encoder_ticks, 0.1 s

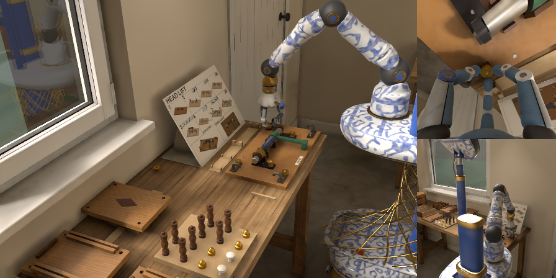R joints -27 42 -16 101 17 39 -25, 520 120 46, 0 0 -100, 90 44 0, 23, tips 0 -21 146, 18 10 146, -12 11 145. Torso joints 518. Base. Camera -78 1719 893, 43 -77 -47, -88 -47 -5
1743,2523,1863,3203,2246,2491,1761,23,0,-21,146,18,10,146,-12,11,145,518,0,0,2048

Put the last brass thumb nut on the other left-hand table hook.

1736,2495,1855,3203,2234,2519,1770,24,0,-21,146,18,10,145,-14,12,146,518,0,0,2048
